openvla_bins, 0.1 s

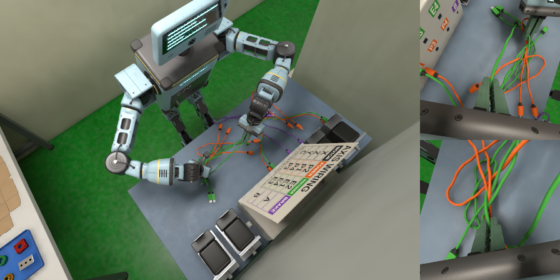R -27 137 1210, 26 -1 97, 90 37 -24, 5. L 166 4 1119, -23 72 65, -79 -53 32, 4. Base. Camera 1198, -7 -43 -90

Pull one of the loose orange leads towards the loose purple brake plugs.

128 128 128 128 128 128 1 132 122 123 128 128 128 0 128 128 128
